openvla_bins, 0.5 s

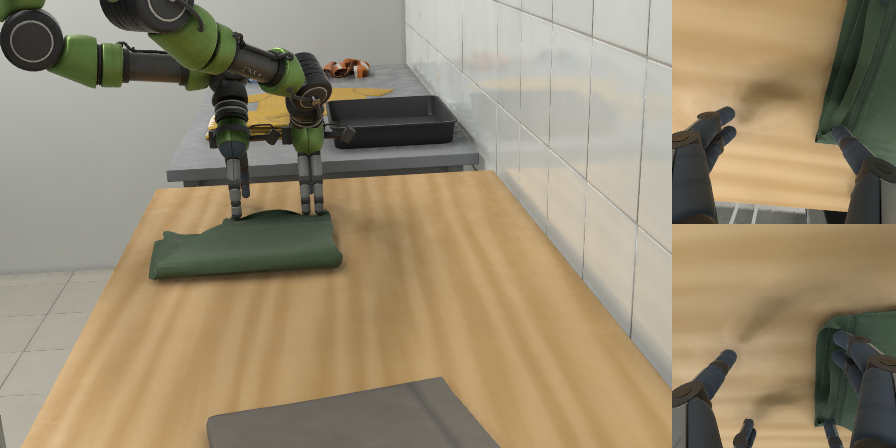R -45 -51 1671, 5 94 33, 6 32 -94, 106, tips 0 -62 145, 12 61 147, -12 61 146. L -179 -43 1670, 5 94 33, 6 32 -94, 106, tips 0 63 146, 12 -61 147, -12 -61 147. Base. Camera 500, -5 -95 -31

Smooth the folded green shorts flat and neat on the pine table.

128 126 132 128 128 128 215 128 128 128 128 128 127 128 128 128 127 127 132 128 128 128 214 128 128 128 128 128 128 128 128 128 128 128 128
